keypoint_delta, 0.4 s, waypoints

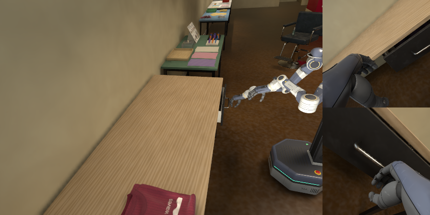R 617 1126 1700, -23 97 7, -92 -25 29, 16, tips 15 32 124, 21 62 125, 4 62 125, -12 63 122, -28 65 109. L 675 878 1408, -23 97 8, 92 24 -30, 75, tips 15 -2 124, 21 -92 126, 4 -92 125, -13 -92 122, -27 -93 108. Base. Camera 1801, -5 54 84, 100 9 0

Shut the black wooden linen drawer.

R490500503505500499497498501t500500500i501499500m500502500l500500500 L500500500t500500499i500500500m500500500r501500500l500500500
